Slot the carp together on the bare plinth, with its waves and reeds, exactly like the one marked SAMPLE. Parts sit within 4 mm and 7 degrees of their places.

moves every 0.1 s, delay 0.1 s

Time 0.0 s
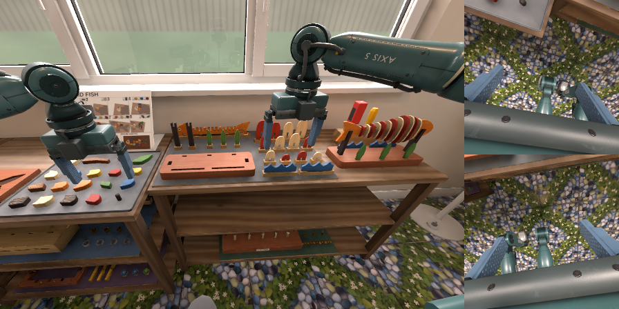C534 R540556341500600500599500514110e600513298 L426568325500600501599500514110e382526265 E492534

hold
B503499496
B512498487
B525495474
B538492462
B548489451
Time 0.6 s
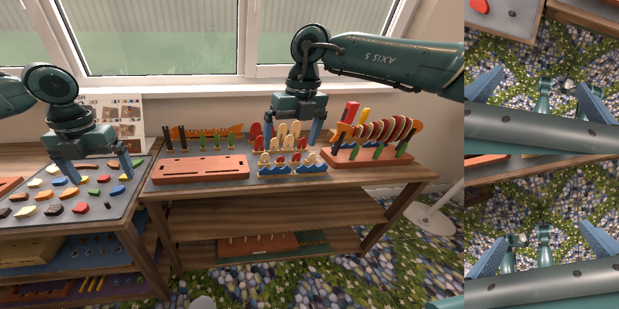C534 R540556341500600500599500514110e600513298 L426568326500600501599500514110e382526265 E492534

B556486442
B561485436
B564484432
B564483431
B562484434
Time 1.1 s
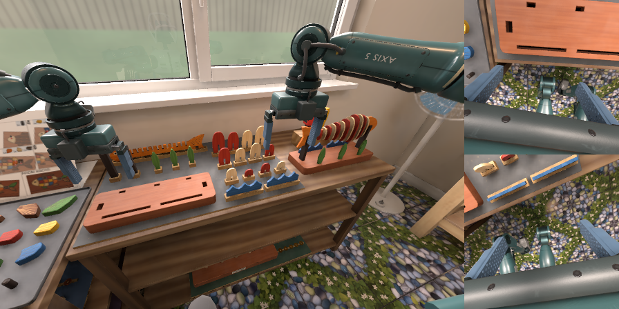C534 R540556341500600500599500514110e600513298 L426569325500600501599500514110e382526265 E492534

B557486440
B550488448
B541490457
B530493468
B517496481
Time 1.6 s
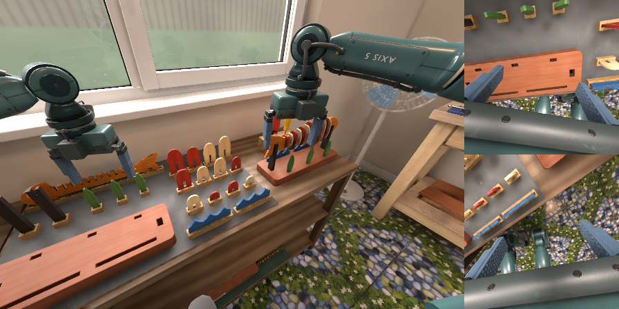C534 R540556341500600499599500514110e599513298 L426569325500600500599500514110e382526265 E492534

hold
hold
hold
hold
hold
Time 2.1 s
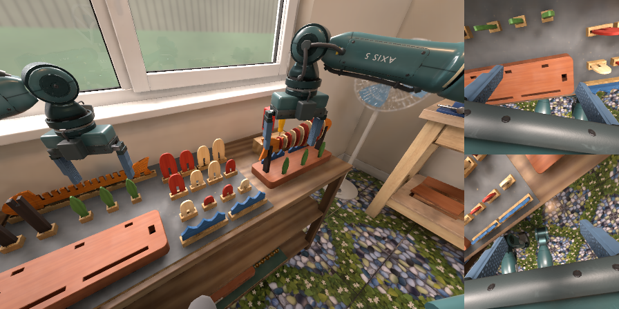C534 R540556341500600500599500514110e600513298 L426568325500600501599500514110e382526265 E492534

hold
E501500
E514505
E542515
E574526
E598535
E602536
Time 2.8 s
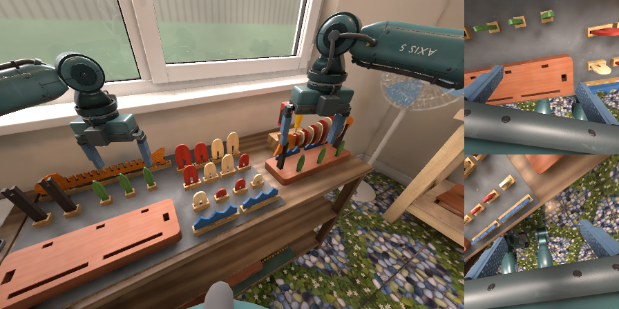C538 R561554333500600500600500495110e611512279 L445567338500600501600500496110e391525287 E502538

E585530
hold
hold
hold
hold
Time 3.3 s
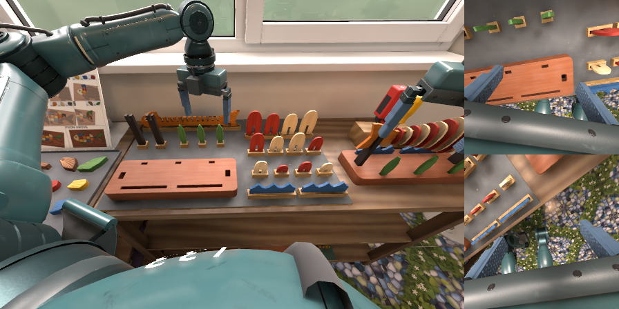C545 R594551308500600500592500462110e623509240 L487564352500600501592500462110e418522323 E522545

hold
hold
hold
R503500493500508500500 L494504505500507500460
R507499486500515500500 L487507509500514500460
R509499482500519500500 L484509511500518500460
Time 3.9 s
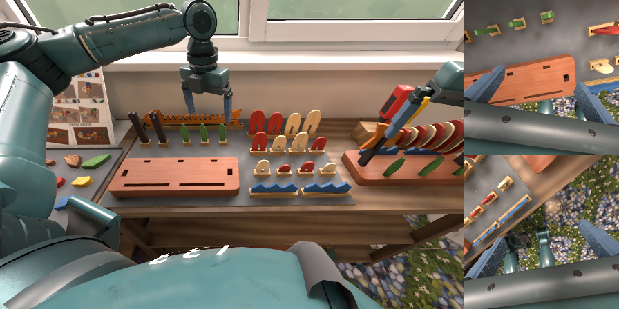C545 R595551304500600500588500452110e624509237 L485565354500600501588500453096e417523323 E522545

R508499482500519500500 L484509511500518500460
R508499482500519500500 L485509512500518500460
R509498482500519500500 L484509512500518500460
R509499482500519500500 L485509511500518500460
R508500483500519500500 L485508511500518500467
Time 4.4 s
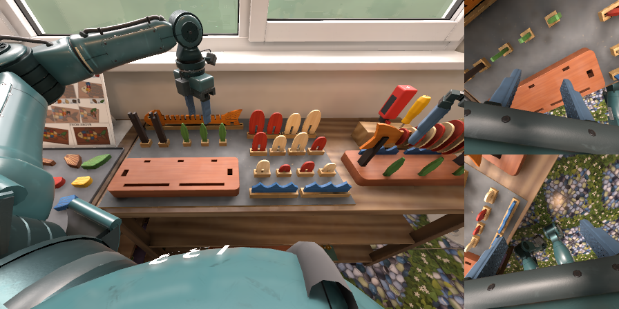C545 R600551295500600500566500425110e628510227 L477570360501600500568500427051e413527321 E522545

R508499483500519500500e504500482 L484509511500518500500
R508499483499518500500e503499482 L484509511500518500500
R508499482499518500500 L484509512500518501500
R508499482500519500500 L485509512500518501500
R508498482500519500500 L485509511500518500500
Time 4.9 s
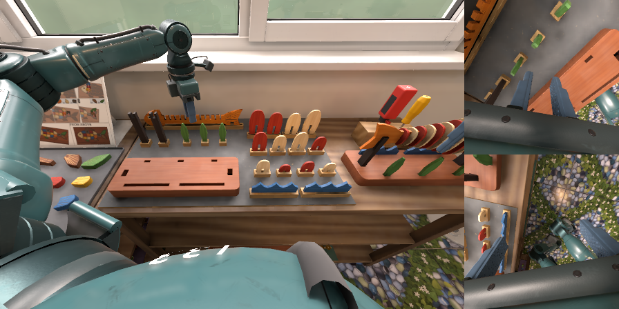C545 R604550286500600500537500407110e630511218 L469575367500600500541500409027e410529320 E522545

R508499483500519500500 L485508511500517500500e494501496
R508499483500519500500 L483509512500517500500e495501497
R509499482500519500500 L483510513501517500500e495503497
R509499482500519500500 L485511511501518500500e496505498
R508499483500519500500 L490509507500517500500e498504499
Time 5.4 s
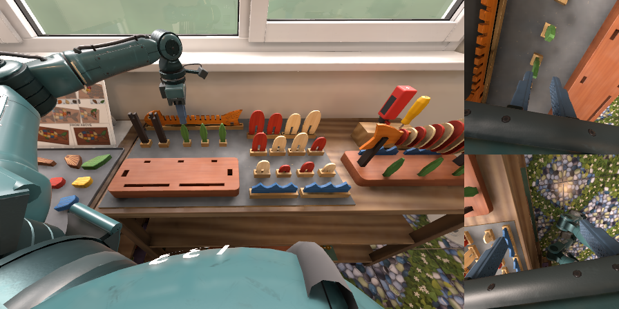C545 R608550277500600500503500400110e631515208 L461580373500600500510500400027e408531319 E522545

R508499483499518500500 L495505503500510500500e500500500
R509499482499518500500
R509499482500519500500
R508499482500519500500 L501499500500500500500
R508499482500519500500
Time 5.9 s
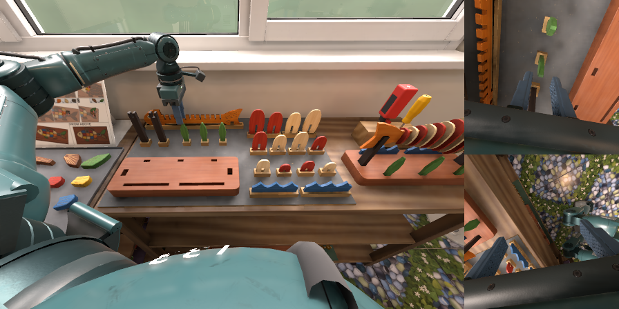C545 R612549267500600500469500405110e632520200 L460581374500600500501500400027e408531319 E522545

R508499483500519500500
R509499481500518500500
R510499479500517500500
R509499482500518500500
R506499487500517500500e498504489
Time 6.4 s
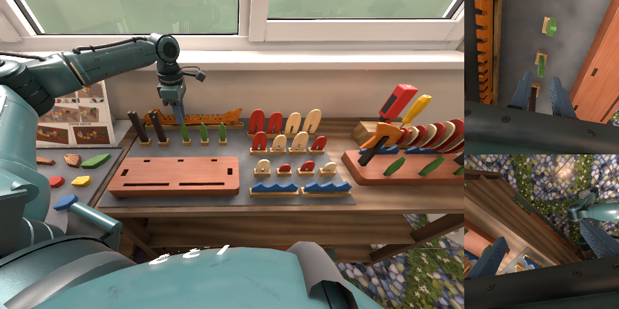C545 R616548257500600500440500420110e632526192 L460581374500600500501500400027e408531319 E522545

R503500493499511500500
hold
R500501500500501500500
hold
hold
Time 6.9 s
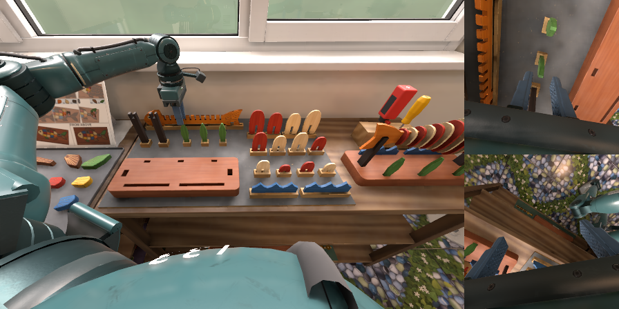C545 R617549256500600500432500427110e631527190 L460581374500600500501500400027e408531319 E522545

hold
hold
L500510501
L500520501
L499524501500501500500
L500521500500501500490
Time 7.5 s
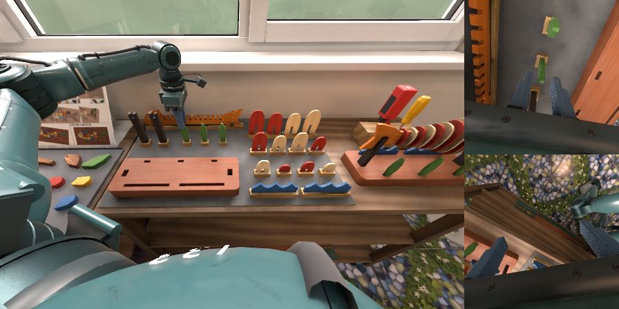C545 R617549256500600500432500427110e631527190 L460588374500600500500500400027e408533319 E522545

L500520500
L500517500
L500510500
hold
hold
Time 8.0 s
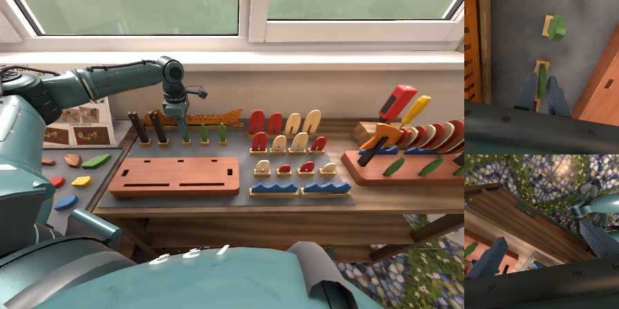C545 R617549256500600500432500427110e631527190 L460594374500600500500500400017e408535319 E522545

L500500500500500500482
hold
hold
hold
hold
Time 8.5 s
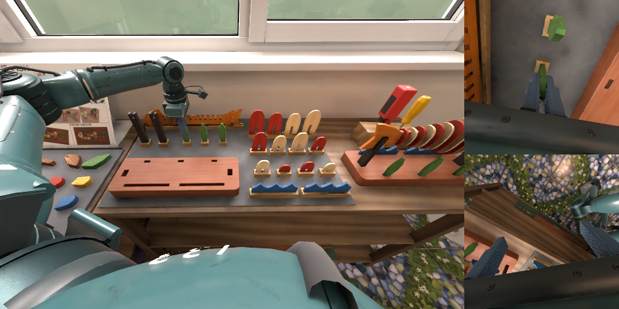C545 R617549256500600500432500427110e631527190 L460594374500600500500500400007e408535319 E522545

hold
L500490500
L499480498
L492476490
L484479481
L475484472
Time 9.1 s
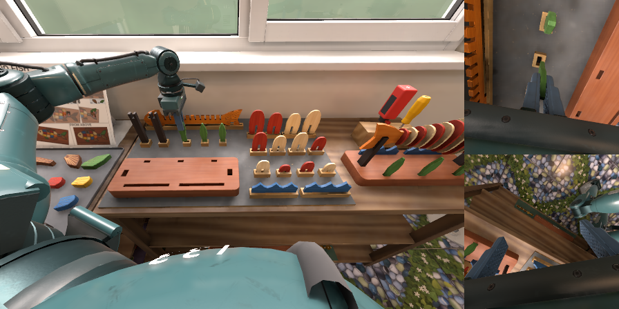C545 R617549256500600500432500427110e631527190 L457586370500600501500501400007e404533316 E522545

L470489465
L468492462
L468493462
L469495462
L470498464
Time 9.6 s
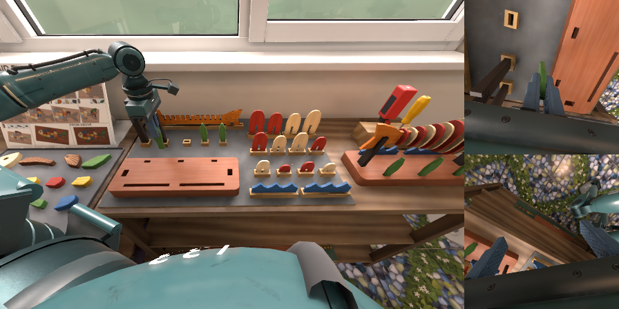C545 R617549256500600500432500427110e631527190 L440582351500600501500501400007e387535298 E522545

L478502474
L487506484
L494505493
hold
hold
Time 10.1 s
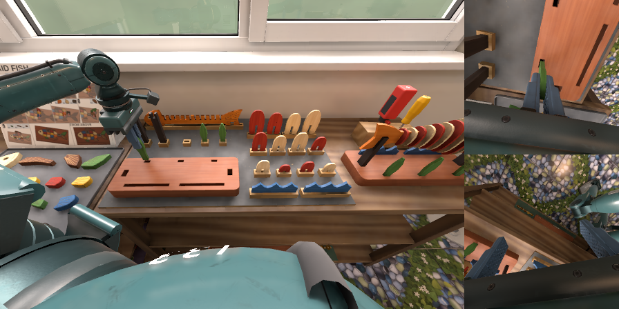C545 R617549256500600500432500427110e631527190 L434583343500600500500500400007e382537289 E522545

hold
L500504500
L500508499
L499508499
L500505500
L500502501
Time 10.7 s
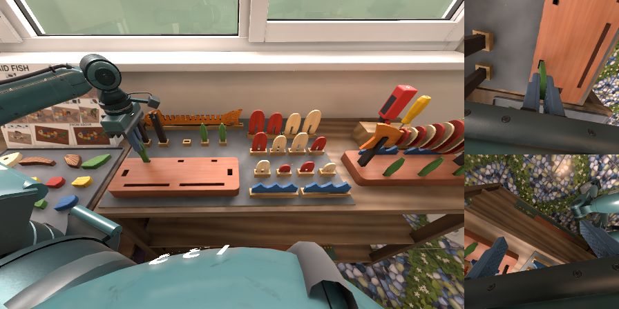C545 R617549256500600500432500427110e631527190 L433586343500600500500500400007e381537289 E522545

L500502503
L500502504
L500502504
hold
L500501502502500500500
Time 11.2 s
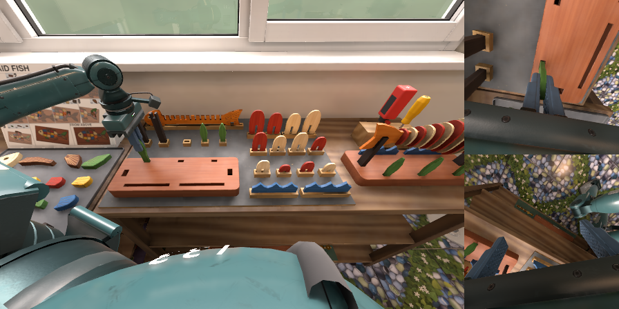C545 R617549256500600500432500427110e631527190 L433586344500600499500499400007e382537290 E522545

L500501501
L500502500
L501502500
L502502500
L501503500
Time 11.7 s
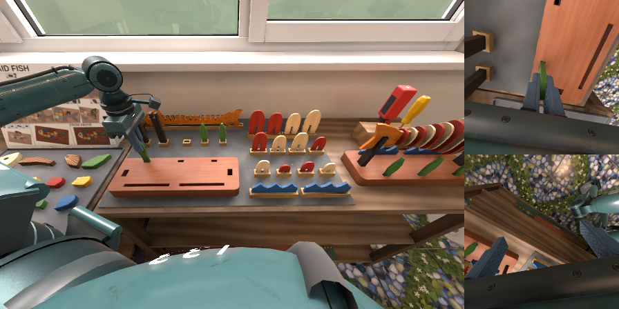C545 R617549256500600500432500427110e631527190 L434587344500600500500500400007e382537289 E522545

L500503500
hold
hold
hold
L500504501
L500509500
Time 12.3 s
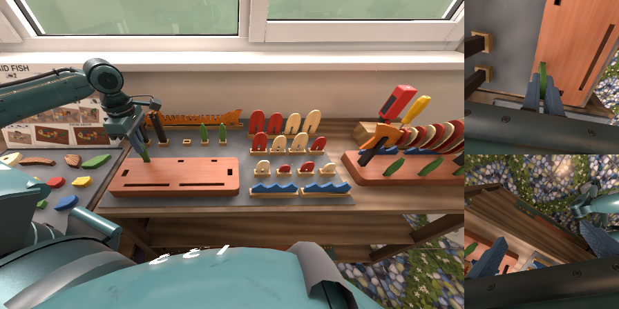C545 R617549256500600500432500427110e631527190 L434588344500600500500500400007e382537289 E522545

L500512500
L500511500
L500507500
L500503500500499500500
hold
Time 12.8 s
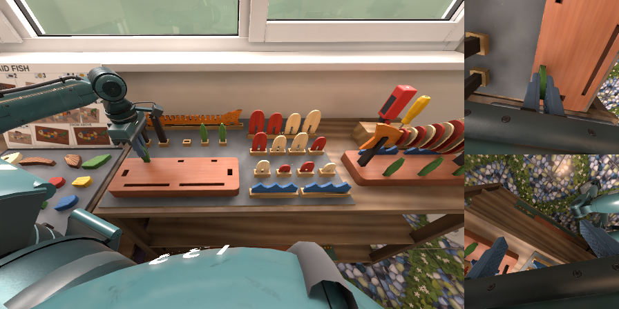C545 R617549256500600500432500427110e631527190 L434592344500600501500501400007e381538289 E522545

hold
L500502500500500500510
hold
hold
hold
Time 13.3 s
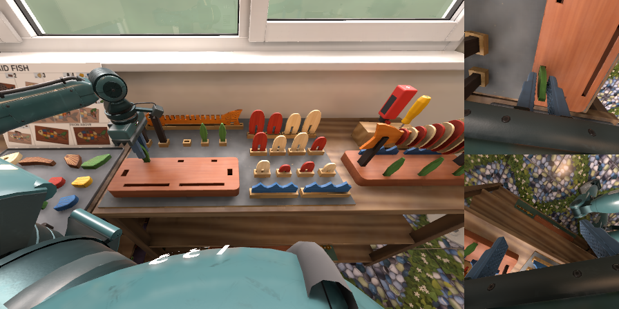C545 R617549256500600500432500427110e631527190 L434592343500600501501501400017e382538289 E522545

L500498500
L500489500
L500480500
L500475500
L501475502500500500511
L509477507
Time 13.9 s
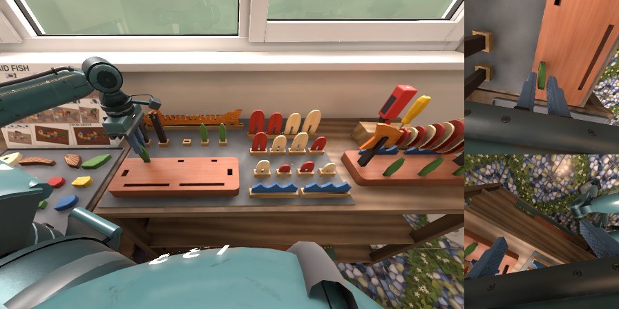C545 R617549256500600500432500427110e631527190 L434584343500600501501501400017e382537289 E522545

L519481514
L530489521e520492532
L538497527e527489538
L542502529
L541503529
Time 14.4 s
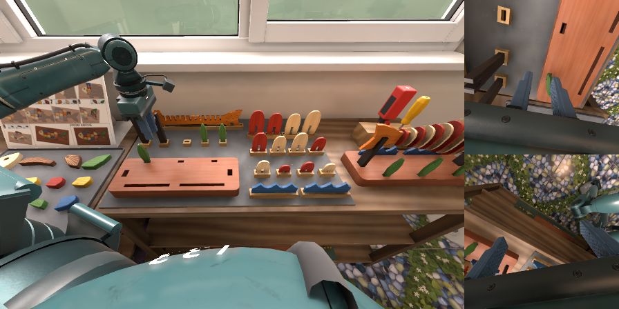C545 R617549256500600500432500427110e631527190 L447578353500600501501501400028e393533306 E522545

L542504530
L542504530
L541504529
L539504528e539496525
L532504523e532496518
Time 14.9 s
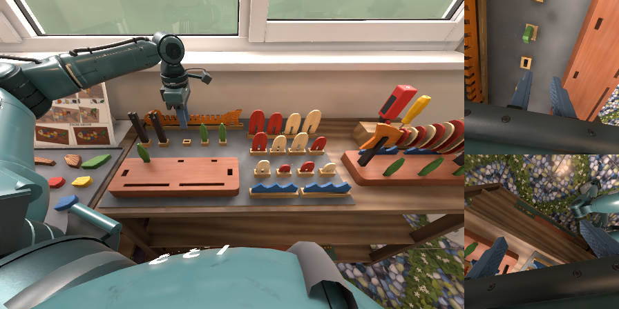C545 R617549256500600500432500427110e631527190 L469579368500600500501500400028e413531322 E522545

L523504516
L512504509
hold
hold
hold
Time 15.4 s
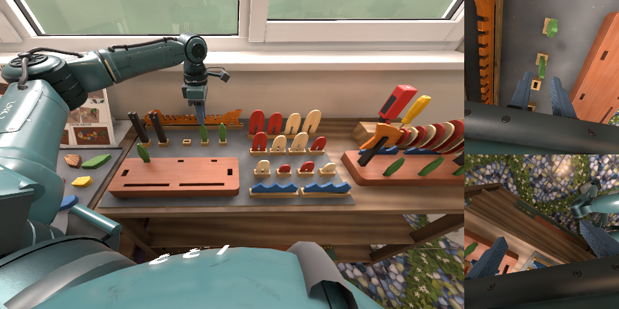C545 R617549256500600500432500427110e631527190 L478581374500600501501501400028e420531325 E522545

hold
hold
L499500499
hold
hold
hold
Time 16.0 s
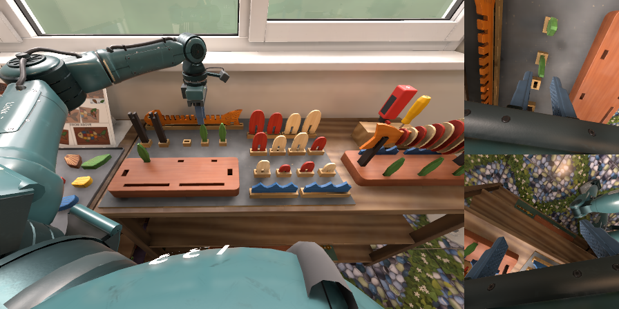C545 R617549256500600500432500427110e631527190 L477581374500600501501501400028e419531325 E522545

L500510500
L500520500
L500525500
L500522500500500500490
L500520500
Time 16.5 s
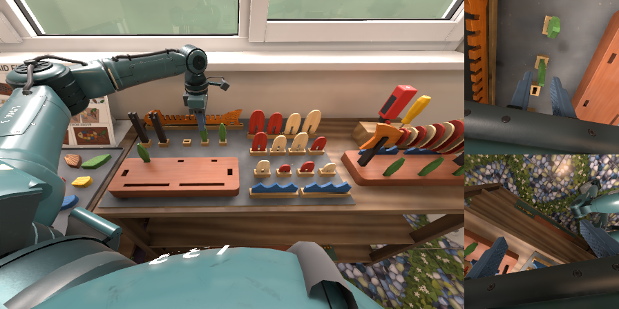C545 R617549256500600500432500427110e631527190 L477590374500600501501501400025e419534325 E522545

L500517500
L500510500
L500504500
hold
L500500500500500500482
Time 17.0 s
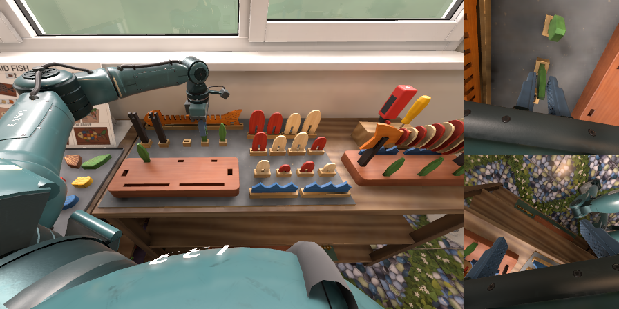C545 R617549256500600500432500427110e631527190 L477595374500600501501501400018e419536325 E522545

hold
hold
hold
hold
hold
L500489500
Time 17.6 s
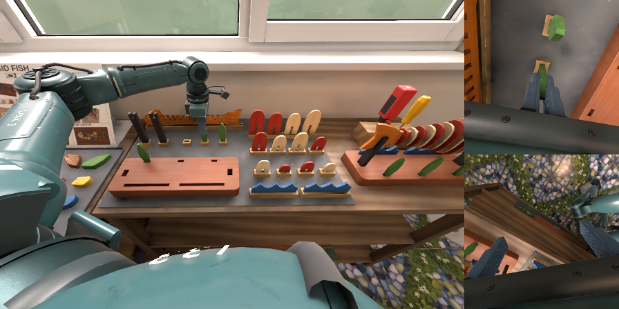C545 R617549256500600500432500427110e631527190 L477594374500600501501501400007e419536325 E522545

L499478498
L493474486e487488493
L485478471e473490485
L478484459e465493479
L476489454
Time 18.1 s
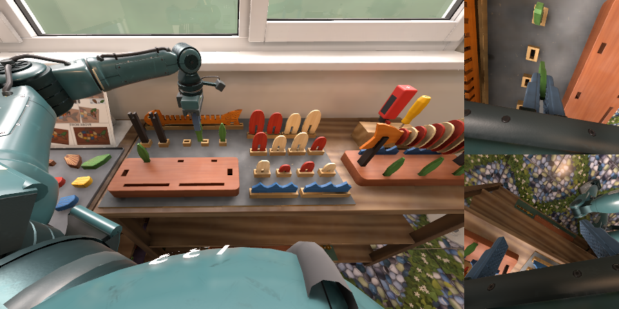C545 R617549256500600500432500427110e631527190 L472584364500600502501502400007e410532320 E522545

L475493451
L475496453
L481503465
L489508478
L496507490
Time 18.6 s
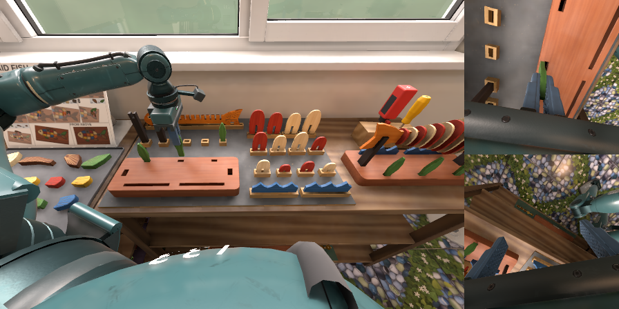C545 R617549256500600500432500427110e631527190 L461583344500600501501501400007e395533308 E522545

L498503497
hold
hold
L500503499
L500505498
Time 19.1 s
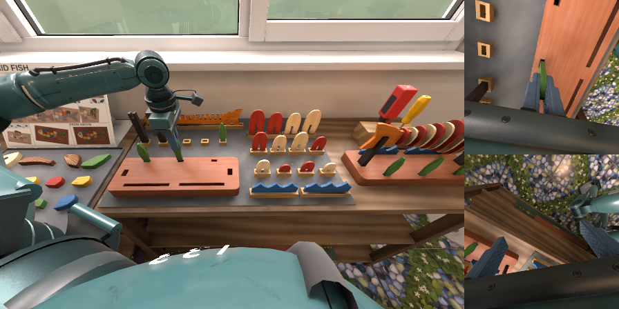C545 R617549256500600500432500427110e631527190 L461584343500600501501501400007e395534307 E522545

L500505499
L500504500
L500502501
L500502502
L500502504
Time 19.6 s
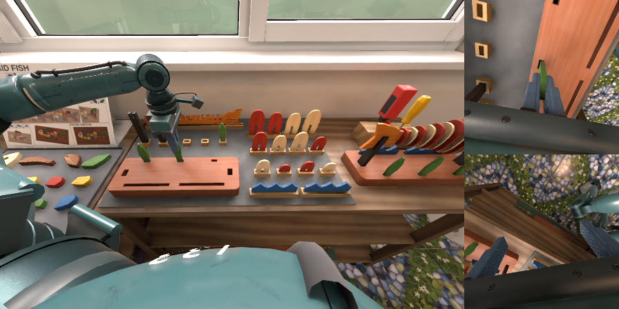C545 R617549256500600500432500427110e631527190 L461586343500600500501500400007e394534308 E522545

L500502504
hold
L500501502
L500502501
L500502500
L501502499
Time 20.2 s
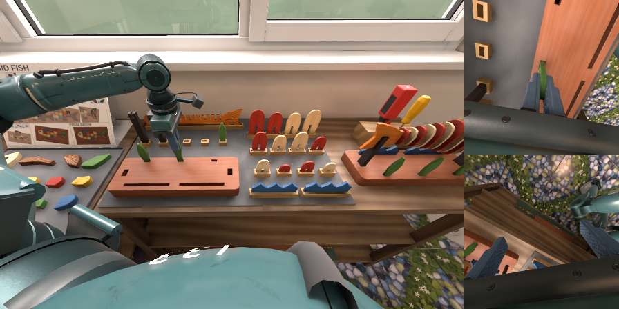C545 R617549256500600500432500427110e631527190 L461586344500600500501500400007e395534308 E522545

hold
L501502500
L500503500
hold
hold
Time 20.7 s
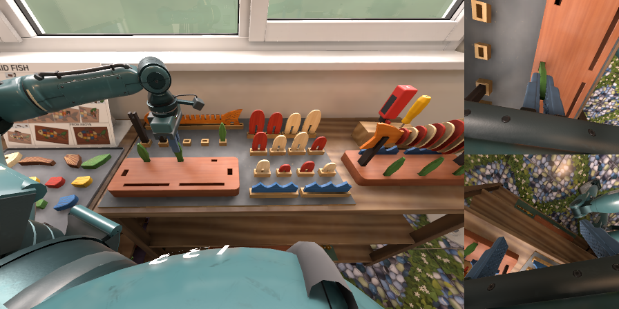C545 R617549256500600500432500427110e631527190 L461587343500600501501501400007e395535308 E522545

hold
L500504500
L500508500
L500511500
L500511500
L500508500
